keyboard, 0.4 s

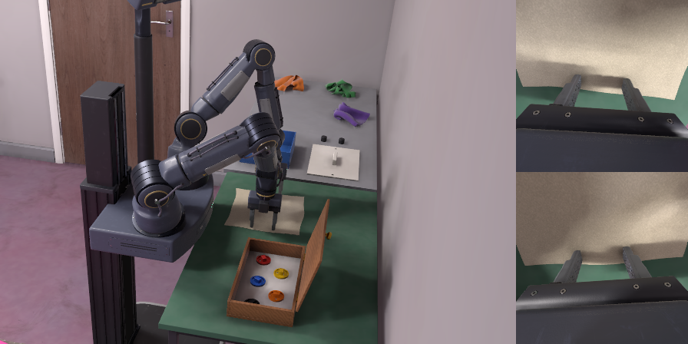R 94 1175 1766, -1 100 0, 99 1 -12, 64. L 121 1172 1987, 0 100 0, -99 0 13, 64. Base. Camera 1968, 3 48 88, 100 -7 0

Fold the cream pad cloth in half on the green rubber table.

R> a1 f5 x10 L> a1 f3 w1 x10
